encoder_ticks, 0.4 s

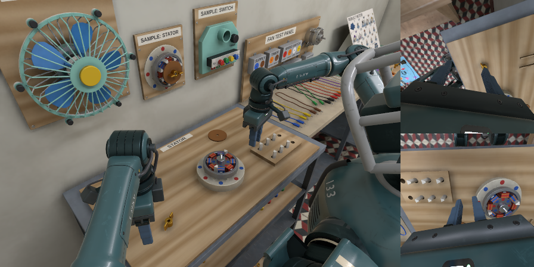R joints 120 33 -106 105 -65 85 56, 417 -110 126, 0 1 -100, -20 98 1, 23. L joints 143 69 -123 114 -67 98 102, 371 329 158, 0 0 -100, 87 -50 0, 70. Torso joints 294. Base. Camera 39 463 642, 60 -54 -59, -67 -74 -1
3418,2424,841,3243,1311,3012,2682,23,3670,2828,648,3343,1282,3167,3203,70,294,0,0,2048

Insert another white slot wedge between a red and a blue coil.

3453,2635,814,3344,1278,3069,2670,23,3670,2827,648,3343,1281,3167,3203,70,294,0,0,2048
